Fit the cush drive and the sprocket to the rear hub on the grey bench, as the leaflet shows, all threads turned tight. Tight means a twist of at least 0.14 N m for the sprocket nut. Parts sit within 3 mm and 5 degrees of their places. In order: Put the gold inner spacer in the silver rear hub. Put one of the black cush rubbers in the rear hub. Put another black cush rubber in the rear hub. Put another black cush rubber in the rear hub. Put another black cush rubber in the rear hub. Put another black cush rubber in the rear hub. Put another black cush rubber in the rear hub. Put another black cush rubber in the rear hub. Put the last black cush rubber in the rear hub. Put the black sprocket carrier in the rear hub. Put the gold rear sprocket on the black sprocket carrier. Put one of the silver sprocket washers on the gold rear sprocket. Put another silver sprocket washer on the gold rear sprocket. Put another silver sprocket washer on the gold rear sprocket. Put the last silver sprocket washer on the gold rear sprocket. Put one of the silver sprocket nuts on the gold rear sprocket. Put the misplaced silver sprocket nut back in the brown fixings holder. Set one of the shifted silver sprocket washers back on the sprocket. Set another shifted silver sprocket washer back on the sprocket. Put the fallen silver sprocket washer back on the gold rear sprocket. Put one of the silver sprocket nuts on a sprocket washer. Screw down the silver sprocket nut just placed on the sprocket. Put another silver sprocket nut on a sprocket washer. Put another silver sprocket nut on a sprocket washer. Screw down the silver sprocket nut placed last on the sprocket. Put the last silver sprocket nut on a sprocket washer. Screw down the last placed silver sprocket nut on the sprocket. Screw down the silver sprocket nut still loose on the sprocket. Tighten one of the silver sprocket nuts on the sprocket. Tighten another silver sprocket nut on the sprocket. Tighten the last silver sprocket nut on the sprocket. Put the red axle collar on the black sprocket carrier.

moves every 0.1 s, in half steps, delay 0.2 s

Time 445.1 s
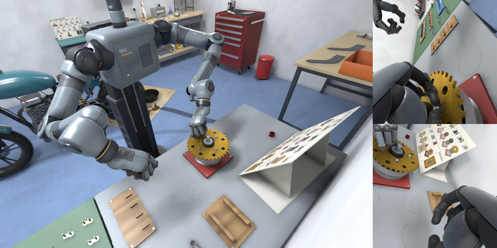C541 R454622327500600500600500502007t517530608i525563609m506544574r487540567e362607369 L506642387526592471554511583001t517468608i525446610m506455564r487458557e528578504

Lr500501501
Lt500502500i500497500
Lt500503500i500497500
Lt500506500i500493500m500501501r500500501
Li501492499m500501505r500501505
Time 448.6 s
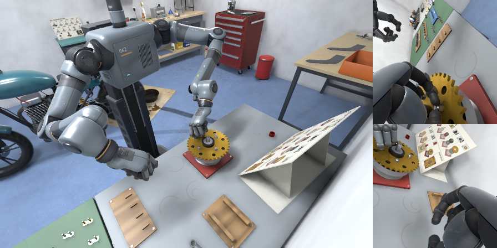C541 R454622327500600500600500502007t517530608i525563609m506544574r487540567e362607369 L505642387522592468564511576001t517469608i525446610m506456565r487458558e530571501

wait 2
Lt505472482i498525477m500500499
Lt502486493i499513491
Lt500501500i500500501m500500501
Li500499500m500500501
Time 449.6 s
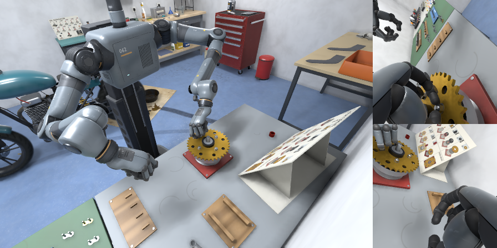C541 R454622327500600500600500502007t517530608i525563609m506544574r487540567e362607369 L506642387523592468563511577004t517470608i525444610m506455564r486458557e530572502

Lt501502499i501493499m500500506r500501505
Lt500498499m500500506r500501505
Lm500500506r500501505
L500500500m500501505r500501505
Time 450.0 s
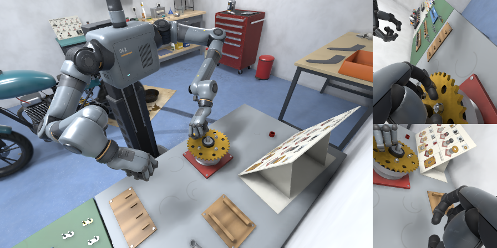C541 R454622327500600500600500502007t517530608i525563609m506544574r487540567e362607369 L506642387522592468563511577012t517474608i525436609m506456569r487459561e530572502

Lt500499500
hold
hold
L500478500
L502456499
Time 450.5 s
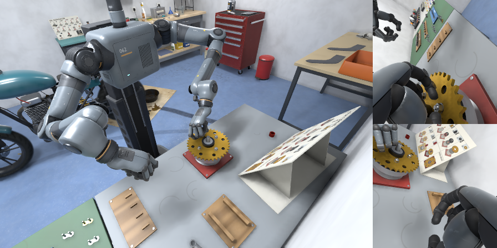C541 R454622327500600500600500502007t517530608i525563609m506544574r487540567e362607369 L506642387522592468563511577009t517472607i526436609m506456574r487460566e530572502

L508440492503494503500
L516436481508488508500
L525458469513484511500
L532488458516480514500
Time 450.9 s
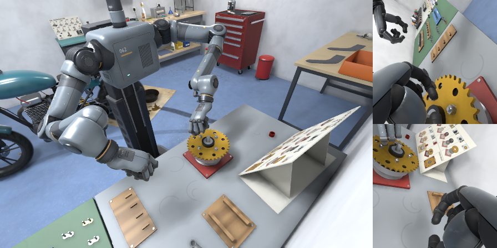C541 R454622327500600500600500502007t517530608i525563609m506544574r487540567e362607369 L506634386522593469561511578009t517471607i526436609m506457575r487460566e530566502

L536506455519476516500
L538510455519474516500
L536510455517476516500
L534512458514476515500
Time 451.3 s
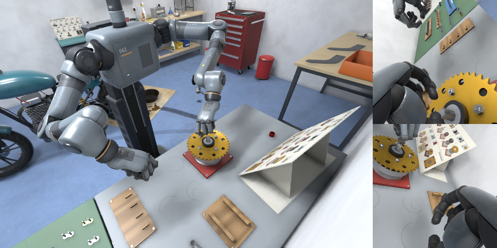C541 R454622327500600500600500502007t517530608i525563609m506544574r487540567e362607369 L513630377514598485546507589009t517471607i526436609m506457575r487460566e529561489

L532522463514478515500
L529532468512482513500
L517536479506488509500e485514467
L507534494e493512487
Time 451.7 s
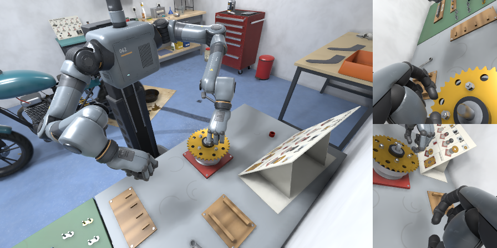C541 R454622327500600500600500502007t517530608i525563609m506544574r487540567e362607369 L519633370504600497531502595009t517471607i526436609m506457575r487460566e526563480

L502520499
hold
hold
hold
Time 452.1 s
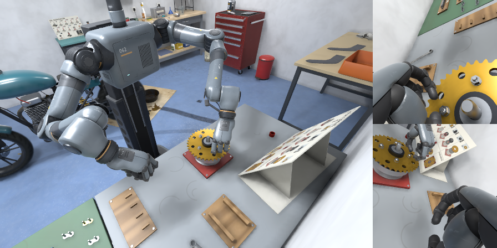C541 R454622327500600500600500502007t517530608i525563609m506544574r487540567e362607369 L522640367500600500526500597009t517471607i526436609m506457575r487460566e524567475

L499502502500492500500t500501500
L497504505500482500500t500499500
L497506505500480500500
L497508505500480500500t500499500
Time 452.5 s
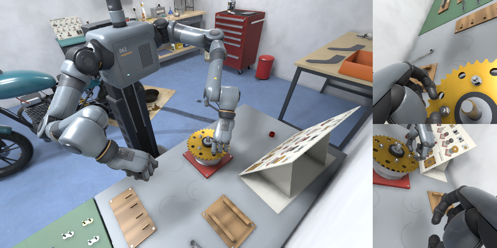C541 R454622327500600500600500502007t517530608i525563609m506544574r487540567e362607369 L522640367500600500524500597009t517472607i526436609m506457575r487460566e524566476

L499512502500486500500
L498514501500494500500
L500510500500498500500
hold
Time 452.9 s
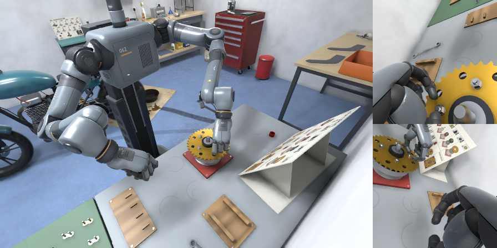C541 R454622327500600500600500502007t517530608i525563609m506544574r487540567e362607369 L521642368500600500510500600008t517471607i526436609m506457575r487460566e525566477

hold
Lt500498500i500503500
Lt500496500i499505500
hold
Lt500502500i499505500
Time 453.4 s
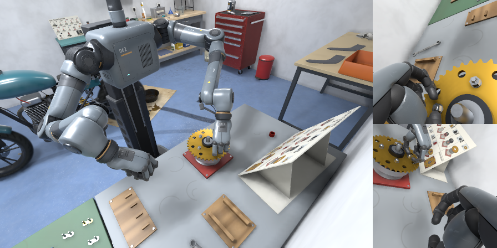C541 R454622327500600500600500502007t517530608i525563609m506544574r487540567e362607369 L521643368500600500509500600007t517470607i525437609m506457575r487460566e525567477

L502500499i499505500
Li499505500
L500500500i499505500
Lt501497499i500503498
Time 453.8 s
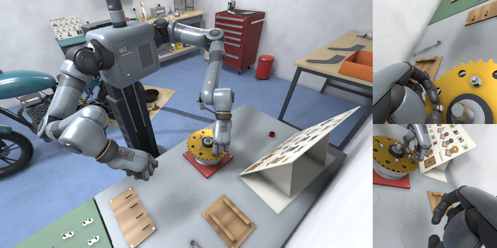C541 R454622327500600500600500502007t517530608i525563609m506544574r487540567e362607369 L521643368500600500509500600005t517471608i525444609m506457575r487460566e525567477

Lt502487495i499510493m500500498r500500498
Lt504476488i499519484m500500497r500500497
Lt505472483i498524478
Lm500500497r500500497
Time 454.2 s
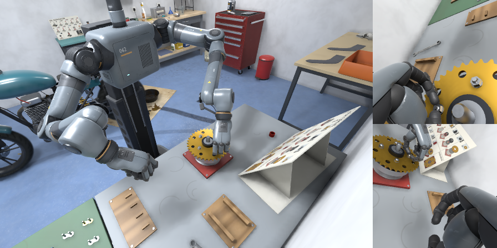C541 R454622327500600500600500502007t517530608i525563609m506544574r487540567e362607369 L521643368500600500509500600002t517469607i525445609m506456573r487460565e525567477

Lt506471482i498527477m500500497r500500497
Lm500500497
Li498527476m500500497r500500497
Li498527475m500500497
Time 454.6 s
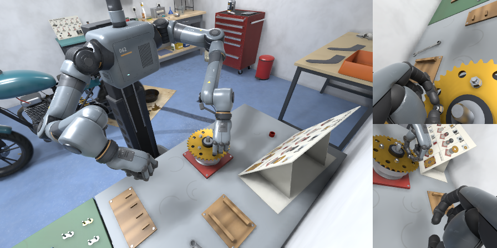C541 R454622327500600500600500502007t517530608i525563609m506544574r487540567e362607369 L521642368500600500509500600000t516468608i525445610m506456569r487460561e525567477

hold
Lm500500497r500499498
hold
L500502500500502500500
L500502500500510500500m500499498r500499498
L500502500500520500500
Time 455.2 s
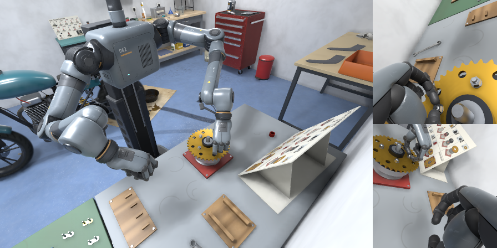C541 R454622327500600500600500502007t517530608i525563609m506544574r487540567e362607369 L521642368500600500509500600000t516467608i525445610m506456565r487459558e525567477

L500502500500524500500
L500502500500524500500
L500502500500524500500
L500502500500524500500
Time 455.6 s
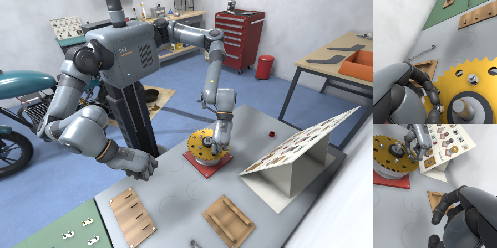C541 R454622327500600500600500502007t517530608i525563609m506544574r487540567e362607369 L521642368500600500520500598001t516467608i525445610m506455563r486458556e524567476

L502502499500524500500
L502502499500522500500
L501502498500524500500
L501500498500524500500
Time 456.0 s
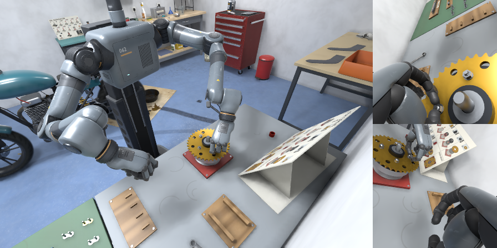C541 R454622327500600500600500502007t517530608i525563609m506544574r487540567e362607369 L521642368500600500537500593001t516467608i525445610m506455563r486458556e523570474

L502500499500524500500
L501500498500522500500
L502500499501518498500
L502500499499512498500
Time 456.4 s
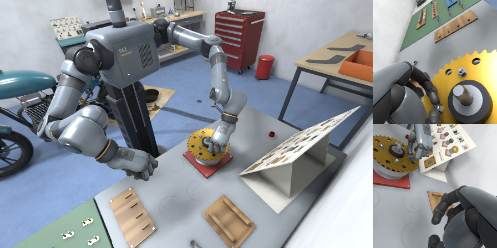C541 R454622327500600500600500502007t517530608i525563609m506544574r487540567e362607369 L520642368500600500552501585001t517467608i525445610m506455563r486458556e521573471

L502502499500510500500
L502502499500510500500
L502502499500510500500
L502500499500496500500
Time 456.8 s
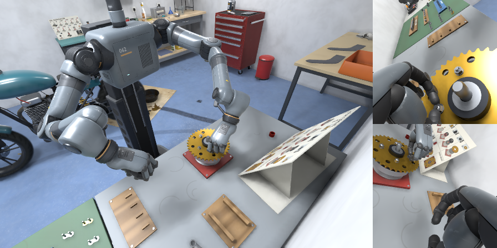C541 R454622327500600500600500502007t517530608i525563609m506544574r487540567e362607369 L520642368500600500560500580001t517468608i525445610m506455563r486458556e519574469

hold
hold
L502500499500502500500
hold
